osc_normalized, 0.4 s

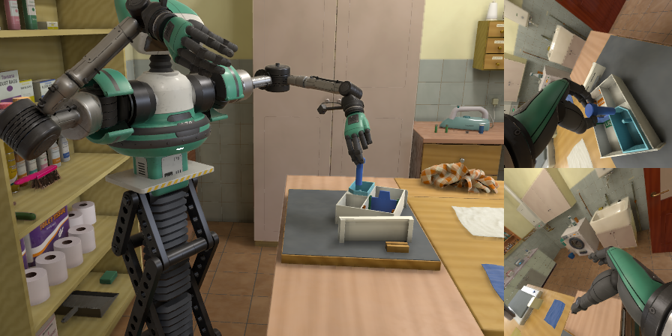R 473 -209 552, 71 59 -40, 61 -79 -8, 96, tips 15 -12 123, 21 106 124, 4 106 125, -13 107 122, -28 104 102. L 437 399 206, 31 13 -94, -38 93 0, 25, tips 15 -26 124, 24 -66 125, 6 -65 126, -10 -42 56, -22 -42 51. Base. Camera 1097 -861 596, -63 72 -29, 76 66 -1

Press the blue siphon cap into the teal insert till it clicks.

[0.000, 0.000, 0.000, 0.000, 0.000, 0.000, -1.00, 0.000, 0.000, 0.000, 0.000, 0.000, 0.000, 0.000, 0.000, 0.000, 0.000, 0.000, 0.000, 0.000, 0.000, 0.000, -0.045, 0.137, -0.072, -0.005, -0.008, -0.055, 0.80, 0.000, 0.000, 0.000, 0.000, 0.000, 0.000, 0.000, 0.000, 0.000, 0.000, 0.000, 0.000, 0.000, 0.000, 0.000, 0.000, 0.000, 0.000]
